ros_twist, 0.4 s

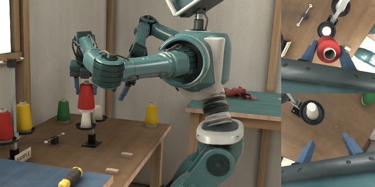R 371 -61 197, 41 1 -91, 65 -70 29, 73. L 412 187 250, 10 -32 -94, -95 -31 1, 55. Base. Camera -166 1551 550, 25 -95 -20, -96 -27 4

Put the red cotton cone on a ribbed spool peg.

right_twist: {linear: {x: -0.061, y: -0.159, z: -0.004}, angular: {x: -0.39, y: 0.67, z: 1.60}}
right_gripper: {position: 0.090}
left_twist: {linear: {x: 0.048, y: -0.099, z: -0.013}, angular: {x: -0.01, y: 0.00, z: -0.11}}
left_gripper: {position: 0.045}
cmd_vel: {linear: {x: 0.000, y: 0.000}, angular: {z: 0.000}}
